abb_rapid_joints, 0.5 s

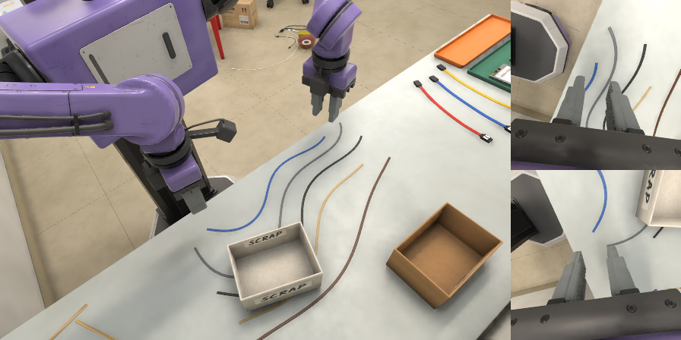R joints 140 34 52 124 100 78 -28, 382 -107 132, 0 0 -100, 97 -25 0, 30. L joints 138 63 41 128 -50 -89 -1, 397 244 90, 0 -1 -100, 99 14 -1, 30. Torso joints 667. Camera 711 -197 591, -50 35 -79, 69 71 -12
T_ROB_R: MoveAbsJ [139.6,33.8,51.7,124.1,100.2,77.9,-28.2], vmax, fine, tool0;
T_ROB_R: g_MoveTo 30.1;
T_ROB_L: MoveAbsJ [137.9,62.6,41.5,128.3,-49.9,-88.8,-1.0], vmax, fine, tool0;
T_ROB_L: g_MoveTo 30.0;
Set_torso [667.3];

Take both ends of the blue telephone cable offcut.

T_ROB_R: MoveAbsJ [135.6,30.3,47.6,125.6,97.7,68.5,14.4], vmax, fine, tool0;
T_ROB_L: MoveAbsJ [135.5,62.4,40.5,128.5,-53.6,-85.8,-1.5], vmax, fine, tool0;
Set_torso [665.8];
